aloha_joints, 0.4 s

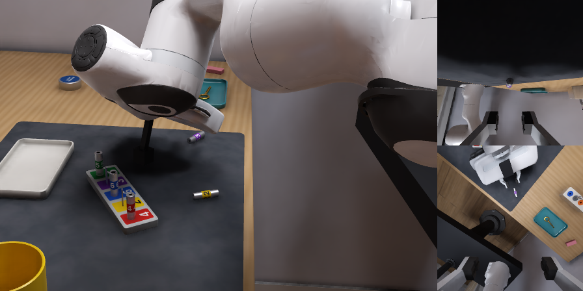R joints 49 -28 -35 138 -6 59 -192, 490 -250 306, 5 20 -98, 52 -84 -15, 80. L joints 0 70 52 72 1 60 80, 603 -146 59, -48 -60 -65, 78 -63 0, 30. Camera 627 771 485, -8 -88 -46, -100 8 4
[0.004, 1.218, 0.912, 1.263, 0.020, 1.043, 1.394, 0.37, 0.855, -0.486, -0.608, 2.416, -0.104, 1.025, -3.344, 1.00]

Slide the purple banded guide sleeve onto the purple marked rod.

[0.008, 1.223, 0.909, 1.260, 0.019, 1.037, 1.390, 0.37, 0.856, -0.485, -0.609, 2.415, -0.104, 1.025, -3.345, 1.00]
